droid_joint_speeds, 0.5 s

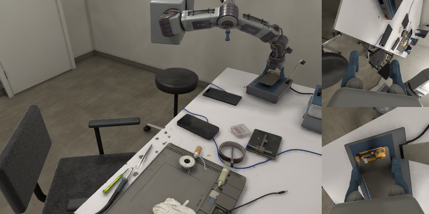R joints 107 9 31 52 26 -47 -82, 559 -159 79, 13 25 -96, 88 -48 0, 70. L joints 154 15 18 130 -24 -15 14, 316 25 201, 6 -71 -71, -8 -71 70, 72. Torso joints 387. Base. Camera 265 -1338 629, -19 80 -57, 97 23 -1

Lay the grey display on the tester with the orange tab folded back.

[-0.04, -0.01, -0.01, -0.02, -0.02, 0.01, 0.01, 0.00, 0.00, 0.00, 0.00, 0.00, 0.00, 0.00, 0.00, 0.00, 0.000, 0.000, 0.000, 0.000]
